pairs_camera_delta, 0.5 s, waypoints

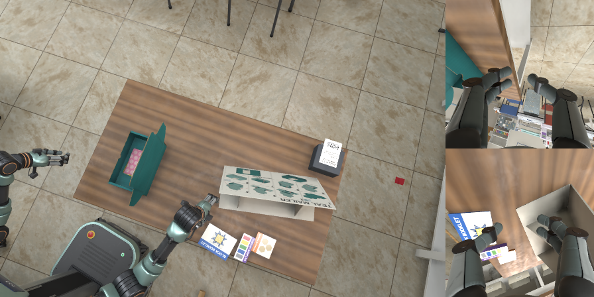R -50 242 1181, 27 6 96, 40 -92 -5, 57, tips 0 -38 146, 12 37 147, -12 37 147. L -688 29 1260, 39 -10 91, -86 -39 32, 25, tips 0 22 145, 12 -21 146, -12 -20 146. Base. Camera 1327, -1 -24 -97

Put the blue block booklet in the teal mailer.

R: position x=+22 y=+127 z=+14 rotation rx=-8.5 ry=-14.7 rz=+7.2 grip=+40 thumb thumb_x=+0 thumb_y=-24 thumb_z=+0 index index_x=+0 index_y=+24 index_z=+0 middle middle_x=+0 middle_y=+24 middle_z=+0 | L: position x=-1 y=-1 z=+0 grip=-1 thumb thumb_x=+0 thumb_y=+0 thumb_z=+0 index index_x=+0 index_y=+0 index_z=+0 middle middle_x=+0 middle_y=+0 middle_z=+0 | base forward=+0 left=+0 turn_left=+0.0
